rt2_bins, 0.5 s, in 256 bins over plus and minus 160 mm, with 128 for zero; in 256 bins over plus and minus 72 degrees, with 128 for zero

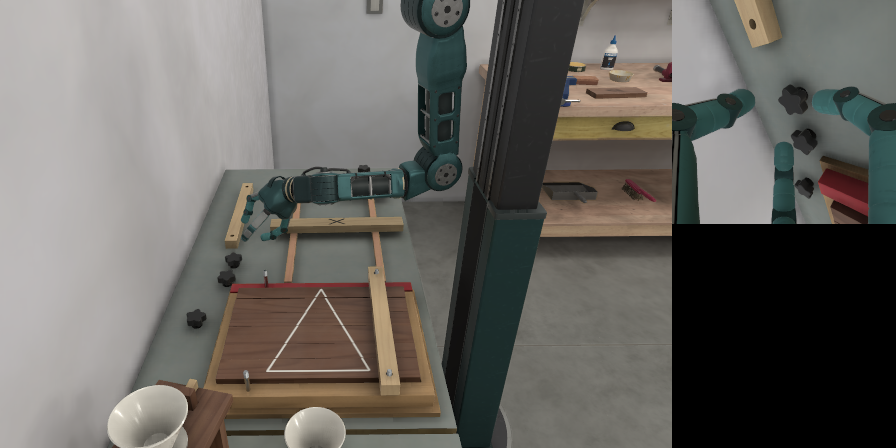R 472 -18 91, 62 -9 -78, -48 74 -46, 54, tips 0 -36 153, 30 18 152, -30 17 152. Base. Camera 293 1033 739, -2 -86 -52, -100 3 -1

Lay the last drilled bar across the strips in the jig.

0 164 22 113 131 153 117 162 128 128 128 128 128 128 128 128 128 128 128 128
